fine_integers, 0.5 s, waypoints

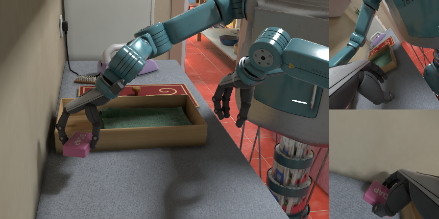R 654 -246 950, 21 16 -97, 60 -80 0, 51, tips 15 12 124, 21 78 125, 4 78 125. L 385 0 1022, 0 0 -100, 26 97 0, 37, tips 16 -21 124, 21 -72 125, 4 -72 125. Base. Camera 1105 478 1404, -66 -64 -40, -71 70 4
65434,-24637,95032,-28758,-9608,-3809,5067,1509,1234,12440,2081,7781,12520,367,7823,12512,38463,34,102199,-4105,-31108,51,3661,1566,-2078,12434,2108,-7231,12528,395,-7247,12538,0,0,0

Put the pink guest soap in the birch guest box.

57396,-35628,97258,-28563,-10042,-3758,3595,1585,2790,12244,2042,6632,12343,389,7208,12400,38442,-10,102215,-4105,-31115,35,3670,1552,-2090,12433,2105,-7237,12526,398,-7253,12534,4,0,2
